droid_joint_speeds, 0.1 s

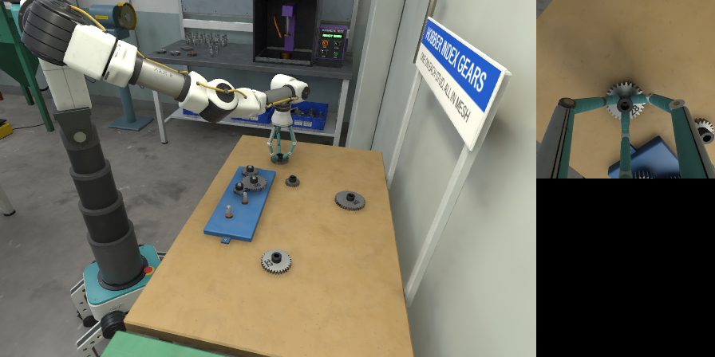R joints 58 11 -44 40 -139 86 -51, 686 -114 27, 0 0 -100, -39 -92 0, 22, tips 0 -18 198, 14 8 199, -15 8 199. Torso joints 464. Base. Camera 23 -1080 694, 44 70 -56, 86 -52 3

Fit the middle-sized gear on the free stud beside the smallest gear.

[-0.37, 0.51, 0.14, 1.53, -0.05, 0.20, 0.50, 0.96, 0.000, 0.027, -0.002, -0.028, -0.015, -0.010, 0.024, -0.015, -0.012, 0.002, 0.000, 0.000, 0.00]
